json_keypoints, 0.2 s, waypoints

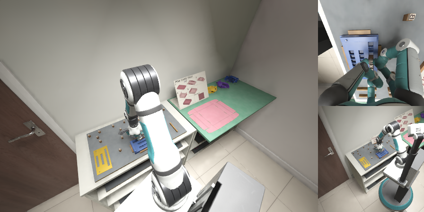R 465 -122 77, -2 0 -100, 32 -95 -1, 28, tips 0 28 100, 25 -8 109, 8 8 146, -16 22 108, -11 -5 147. Base. Camera 0 126 854, 51 -53 -67, -72 -69 0
{"arm": {"points": [467.9, -121.4, 196.8, 457.4, -98.8, 77.0, 473.1, -144.4, 76.7], "thumb": [0.0, 28.0, 99.6], "index": [25.2, -8.4, 108.8], "middle": [7.7, 8.1, 146.1], "ring": [-15.6, 22.2, 108.4], "little": [-11.4, -5.2, 146.7]}, "base": [0.0, 0.0, 0.000]}

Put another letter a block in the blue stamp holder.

{"arm": {"points": [467.9, -122.1, 186.0, 460.1, -106.2, 66.1, 471.0, -137.8, 65.9], "thumb": [0.0, 27.9, 99.6], "index": [25.5, -7.8, 109.4], "middle": [1.6, 2.1, 141.5], "ring": [-16.0, 21.9, 108.8], "little": [-4.4, -1.4, 142.6]}, "base": [0.0, 0.1, 0.000]}
